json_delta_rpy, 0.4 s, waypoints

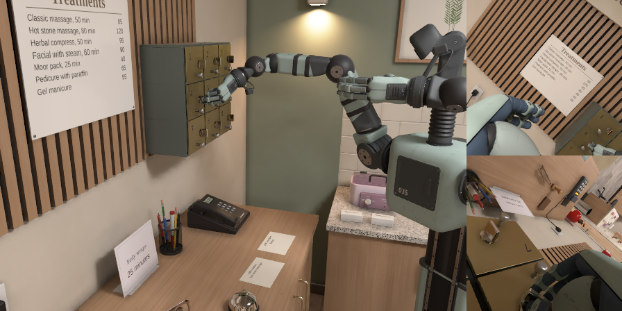R 558 -513 514, 71 -63 -31, 50 76 -41, 1, tips 10 31 104, 18 44 105, 0 46 105, -8 34 51. L 411 48 624, -8 -100 3, -100 9 4, 81, tips 13 10 103, 18 -89 104, 3 -89 105, -11 -90 102. Camera 1078 766 726, -42 -86 -28, -90 44 0

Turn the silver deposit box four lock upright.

{"right": {"position": {"x": 0.5, "y": -0.6, "z": -1.8}, "rotation": {"roll": 20.7, "pitch": -19.2, "yaw": -3.6}, "grip": 0.00, "thumb": {"thumb_x": 6.9, "thumb_y": 27.7, "thumb_z": -13.5}, "index": {"index_x": -2.0, "index_y": -14.0, "index_z": -7.0}, "middle": {"middle_x": 4.0, "middle_y": -12.0, "middle_z": -7.0}, "ring": {"ring_x": 0.0, "ring_y": 1.0, "ring_z": -2.0}}, "left": {"position": {"x": 0.3, "y": 0.0, "z": 0.0}}}
